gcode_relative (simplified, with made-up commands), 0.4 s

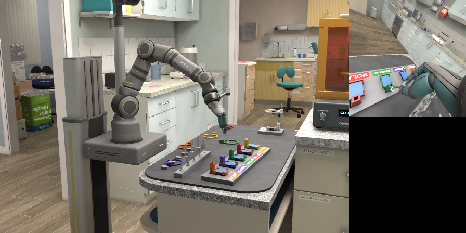R 534 -46 137, 19 11 -98, 49 -87 0, 2, tips 14 29 104, 13 50 106, 6 38 53. Base. Camera 973 -1457 481, -41 89 -19, 91 42 -1

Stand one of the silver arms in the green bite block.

G91 G1 X8.2 Y-3.1 Z1.7 A-0.2 B0.2 C-16.9 S0.0
